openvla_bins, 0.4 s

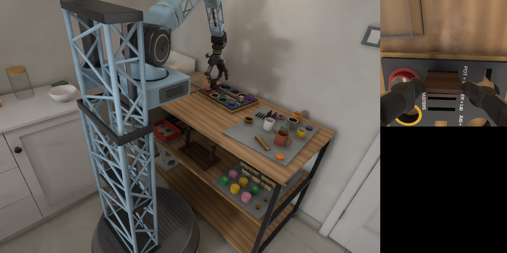R 168 -337 1643, -5 83 56, 80 -30 52, 50, tips 0 -39 175, 30 95 176, 0 35 178, -30 95 176. Base. Camera 1499, 5 -83 -55

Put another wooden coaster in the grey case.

128 134 132 124 125 125 60 128 128 128 128 128 128 128 128 128 128 128 128 128 128 128
